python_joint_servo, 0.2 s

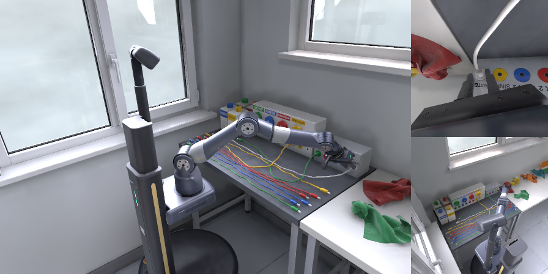R joints 48 62 35 28 46 -67, 633 -524 68, 66 -22 -72, 1 96 -29, 28. Torso joints 369. Base. Camera -571 -1114 812, 51 75 -42, 81 -58 -6
arm.servo_j([0.840, 1.082, 0.614, 0.495, 0.811, -1.170])
arm.gripper.move(0.028)
torso.move(0.369)
base.move(0.000, 0.000, 0.000)

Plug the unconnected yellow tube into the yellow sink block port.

arm.servo_j([0.847, 1.004, 0.700, 0.467, 0.813, -1.112])
